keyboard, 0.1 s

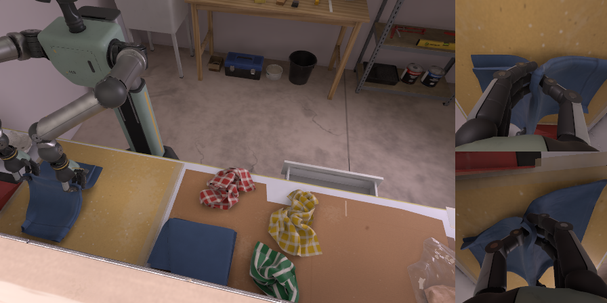R -846 1042 663, 0 100 0, 22 0 98, 6, tips 0 -11 144, 23 2 145, 0 13 147, -23 7 146. L -628 1040 616, 0 100 0, -22 0 -98, 6, tips 0 19 144, 23 1 146, 0 -5 148, -23 -2 145. Base. Camera 1979, 0 79 61, 100 -1 0

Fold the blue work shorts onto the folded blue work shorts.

R> r11 x6 L> r11 x6
